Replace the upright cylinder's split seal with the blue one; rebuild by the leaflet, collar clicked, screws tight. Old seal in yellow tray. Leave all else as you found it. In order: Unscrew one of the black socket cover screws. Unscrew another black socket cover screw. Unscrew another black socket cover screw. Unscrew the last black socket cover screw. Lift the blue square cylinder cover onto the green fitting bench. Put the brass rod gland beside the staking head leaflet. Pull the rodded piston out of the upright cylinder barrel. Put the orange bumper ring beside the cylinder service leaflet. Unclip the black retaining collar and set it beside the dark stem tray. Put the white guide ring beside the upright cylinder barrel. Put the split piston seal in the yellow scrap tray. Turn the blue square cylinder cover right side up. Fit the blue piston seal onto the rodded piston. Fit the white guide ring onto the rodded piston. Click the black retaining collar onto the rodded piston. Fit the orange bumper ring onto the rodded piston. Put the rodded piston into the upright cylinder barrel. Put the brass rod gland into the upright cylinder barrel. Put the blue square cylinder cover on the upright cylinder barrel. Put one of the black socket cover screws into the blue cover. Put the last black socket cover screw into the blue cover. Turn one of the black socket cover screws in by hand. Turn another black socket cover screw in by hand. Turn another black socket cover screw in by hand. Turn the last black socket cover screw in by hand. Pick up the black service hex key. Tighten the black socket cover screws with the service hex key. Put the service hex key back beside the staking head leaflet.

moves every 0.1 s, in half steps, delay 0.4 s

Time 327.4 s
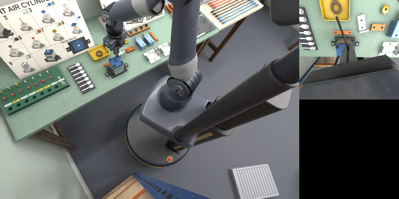C566 R478675390500600500566500575004e525554355

R504504502500530500500
R504502502500520500500
R504502502500516500500
R504504502500516500500
R504504502500516500500
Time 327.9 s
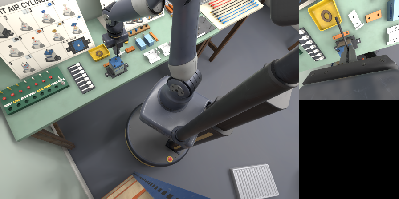C566 R478675390500600501588500548004e525554355

R504504502500514500500
R504504502500514500500
R504504502500516500500
R504504502500516500500
R504504502500516500500
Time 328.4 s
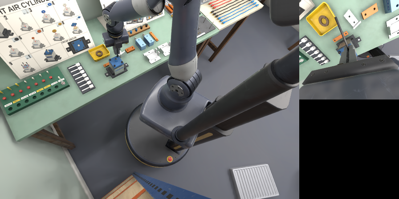C566 R478675390500600501593500536004e525554355

R501500502500500500500
hold
hold
hold
hold
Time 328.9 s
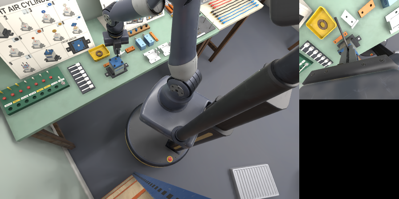C566 R478675390500600501597500526004e525554355

R501498502500490500500
R500498500501482502500
R500490500501486502500
R500482500500492500500
R491484494500486500500
